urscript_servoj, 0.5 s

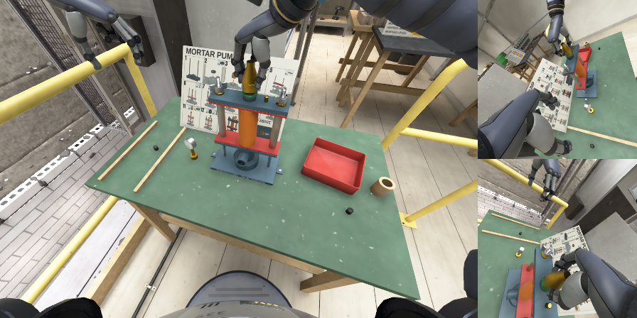R joints 113 32 -84 97 95 -72 28, 526 -26 1065, 0 0 -100, 74 67 0, 29, tips 16 25 124, 24 69 125, 6 69 125, -10 43 56, -22 42 51. L joints 112 50 -83 70 122 -90 -41, 562 279 1093, 0 0 -100, -34 94 0, 70, tips 15 -4 125, 24 -89 125, 7 -89 125, -10 -40 66, -21 -39 59. Torso joints 557. Base. Camera 127 0 1263, 64 0 -77, 0 -100 0
servoj([1.9722, 0.5507, -1.4633, 1.6968, 1.6626, -1.2536, 0.4904]) # right
rq_move(178) # right
set_thumb([0.016, 0.025, 0.124]) # right
set_index([0.024, 0.069, 0.125]) # right
set_middle([0.006, 0.069, 0.125]) # right
set_ring([-0.010, 0.043, 0.056]) # right
set_little([-0.022, 0.042, 0.051]) # right
servoj([1.9565, 0.8810, -1.4498, 1.2256, 2.1367, -1.5764, -0.7242]) # left
rq_move(69) # left
set_thumb([0.015, -0.004, 0.125]) # left
set_index([0.024, -0.089, 0.125]) # left
set_middle([0.007, -0.089, 0.125]) # left
set_ring([-0.010, -0.040, 0.066]) # left
set_little([-0.021, -0.039, 0.059]) # left
set_torso([0.557])
set_base([0.000, 0.000, 0.0000])

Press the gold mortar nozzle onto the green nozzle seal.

servoj([1.9478, 0.5590, -1.4742, 1.7206, 1.6388, -1.2332, 0.5032]) # right
rq_move(217) # right
set_thumb([0.019, 0.055, 0.114]) # right
set_index([0.022, 0.054, 0.121]) # right
set_middle([0.006, 0.054, 0.120]) # right
set_little([-0.021, 0.041, 0.052]) # right
servoj([1.9552, 0.8772, -1.4504, 1.2182, 2.1367, -1.5778, -0.7273]) # left
set_thumb([0.015, -0.005, 0.125]) # left
set_index([0.024, -0.090, 0.125]) # left
set_middle([0.007, -0.090, 0.125]) # left
set_little([-0.022, -0.040, 0.059]) # left
set_base([0.000, 0.000, -0.0003])
